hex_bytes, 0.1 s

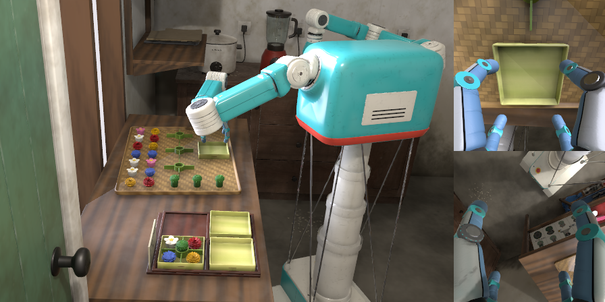R 363 512 1851, 0 100 0, -94 0 -33, 126, tips 0 -73 123, 72 0 123, 0 72 123, -72 0 123. L -11 715 1636, 0 100 1, -77 0 64, 99, tips 0 56 123, 57 0 123, 0 -56 123, -56 0 123. Base. Camera 792, 2 43 90, 100 -5 0

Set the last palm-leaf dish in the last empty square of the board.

8008008008008008000008008008008008008008008008008008008007FE80584E7FF7F680F359800800800800800800800800800800800800800800800
